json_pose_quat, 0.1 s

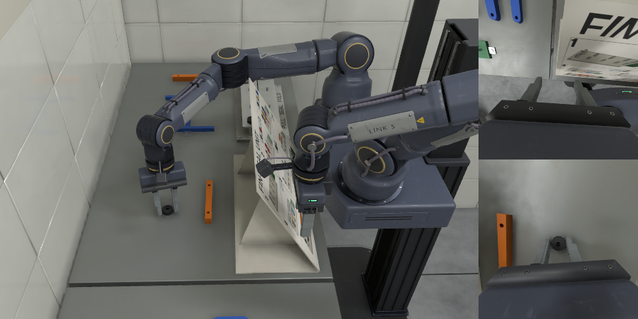R 562 138 878, -4 17 -98, 97 25 0, 31. L 252 328 1043, 0 0 -100, 0 -100 0, 65. Base. Camera 405 976 1759, -2 -76 -65, -100 3 0
{"right": {"position": [0.562, 0.138, 0.878], "rotation": [0.070, -0.611, -0.787, -0.054], "gripper": 0.031}, "left": {"position": [0.252, 0.328, 1.043], "rotation": [0.001, 1.000, 0.000, -0.001], "gripper": 0.065}, "base": [0.000, 0.000, 0.000]}

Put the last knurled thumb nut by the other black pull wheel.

{"right": {"gripper": 0.000}}
